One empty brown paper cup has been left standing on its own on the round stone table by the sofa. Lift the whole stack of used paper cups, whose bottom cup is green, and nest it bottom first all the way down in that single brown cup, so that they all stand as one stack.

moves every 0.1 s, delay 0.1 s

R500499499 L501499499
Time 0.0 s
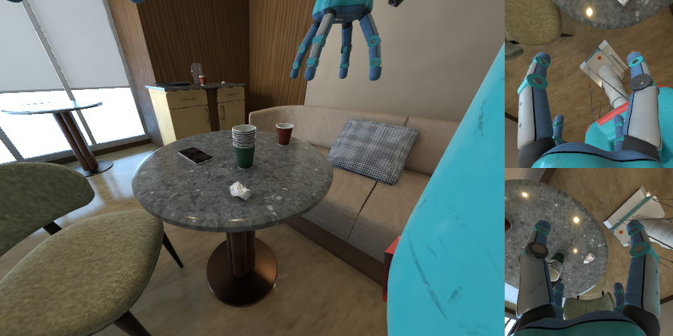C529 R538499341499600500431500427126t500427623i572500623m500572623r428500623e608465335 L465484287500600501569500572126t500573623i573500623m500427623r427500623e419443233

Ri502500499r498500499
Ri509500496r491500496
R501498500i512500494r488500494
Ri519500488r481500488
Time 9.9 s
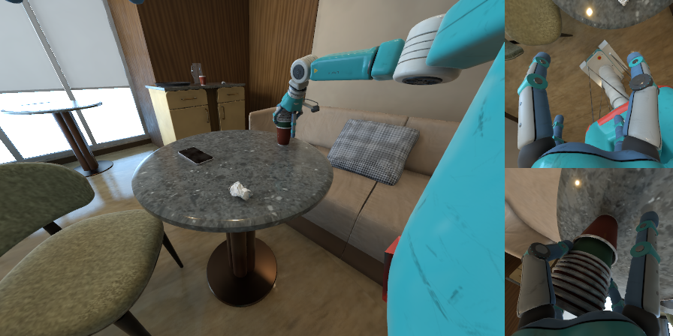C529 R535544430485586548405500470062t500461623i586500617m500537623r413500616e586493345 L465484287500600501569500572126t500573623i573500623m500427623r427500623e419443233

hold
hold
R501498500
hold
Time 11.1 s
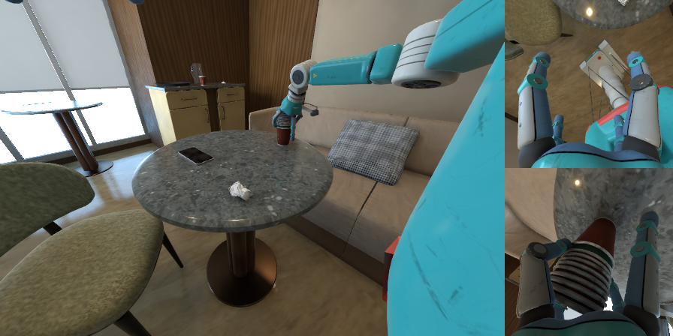C529 R535544427486586549404500472071t500457623i586500617m500541623r417500619e584492342 L463482286500600501570500571126t500573623i573500623m500427623r427500623e415440233

Rt500496500m500506500r491500494
Rt500499500i504500497m500504500r492500494
Rt500497500i508500493m500505500r489500491
Rt500489500m500512500r492500493
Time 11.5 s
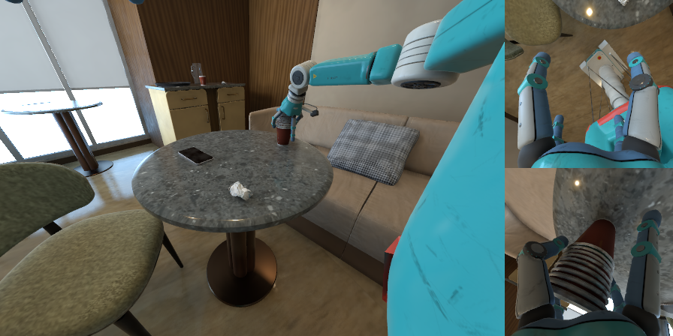C529 R535546430485586548405500470079t500453623i590500614m500546623r412500615e585494345 L465484287500600501569500572126t500573623i573500623m500427623r427500623e419443233

Rt500487500i506500495m500513500
Ri505500496
Rm500505500r495500496
hold
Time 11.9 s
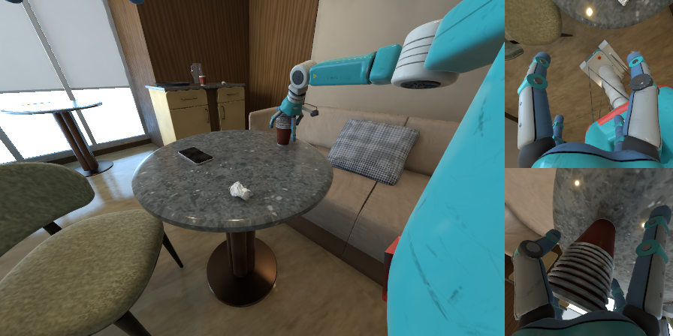C529 R535546430485586548405500470104t500441623i595500610m500558623r408500612e585494345 L465484287500600501569500572126t500573623i573500623m500427623r427500623e419443233

hold
Ri501500499
R501497500
R501491500r499500499
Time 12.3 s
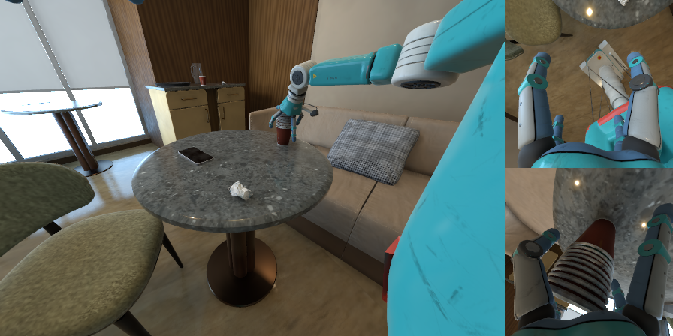C529 R535546430485586548405500470105t500441623i596500609m500559623r404500609e585494345 L465484287500600501569500572126t500573623i573500623m500427623r427500623e419443233

R501482500
R500472499
R500465499
R500458500
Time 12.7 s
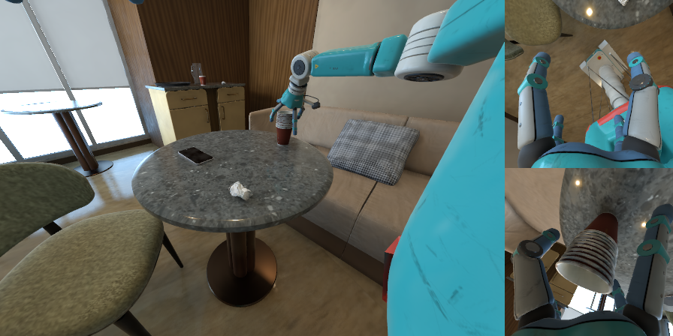C529 R535536430485586548405500470105t500440623i595500610m500559623r405500610e587489346 L465484287500600501569500572126t500573623i573500623m500427623r427500623e419443233

R500454499
R501453494
R502457487
R503466479
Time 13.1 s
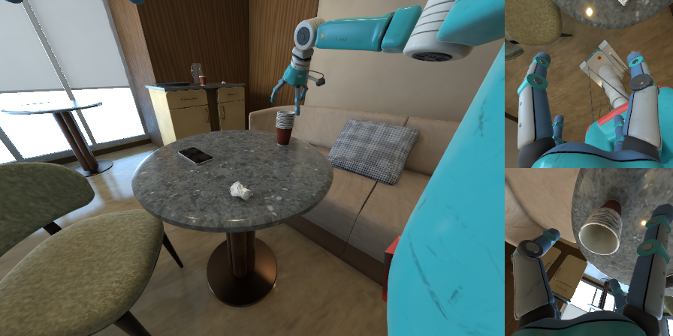C529 R536516427485586548405500470105t500440623i595500610m500559623r405500610e590480346 L465484287500600501569500572126t500573623i573500623m500427623r427500623e419443233

R504477473
R503486475
R503492480
R502496489
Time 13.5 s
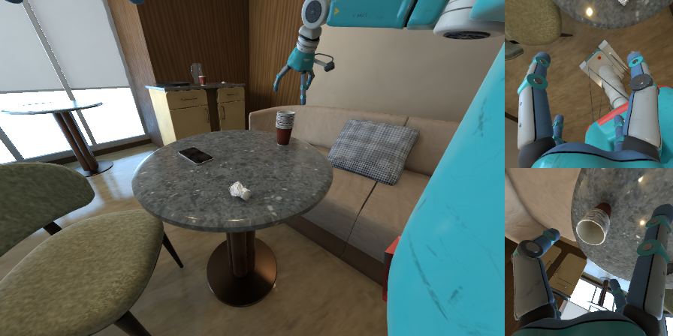C529 R537510417485586548405500470105t500440623i595500610m500559623r405500610e598473343 L465484287500600501569500572126t500573623i573500623m500427623r427500623e419443233

R501498496
hold
hold
hold
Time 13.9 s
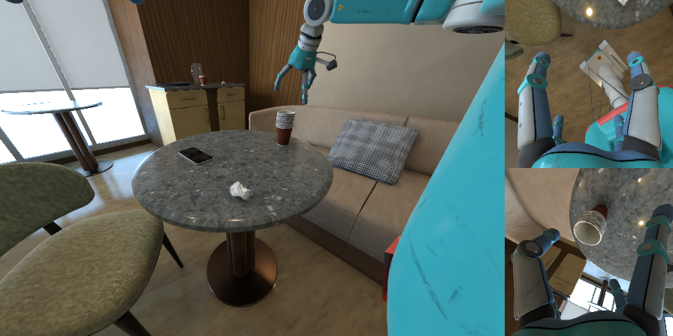C529 R537510416485586548405500470105t500440623i595500610m500559623r405500610e598473342 L465484287500600501569500572126t500573623i573500623m500427623r427500623e419443233

hold
hold
hold
hold
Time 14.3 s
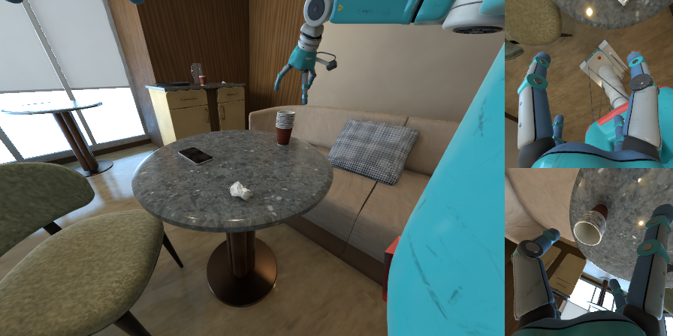C529 R537510416485586548405500470105t500440623i595500610m500559623r405500610e598473342 L465484287500600501569500572126t500573623i573500623m500427623r427500623e419443233

hold
hold
hold
hold
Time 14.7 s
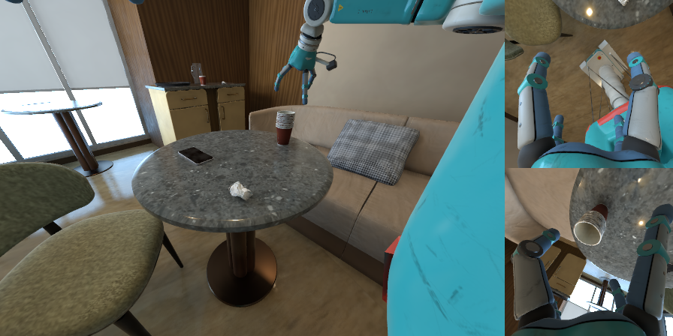C529 R537510416485586548405500470105t500440623i595500610m500559623r405500610e598473342 L465484287500600501569500572126t500573623i573500623m500427623r427500623e419443233

done
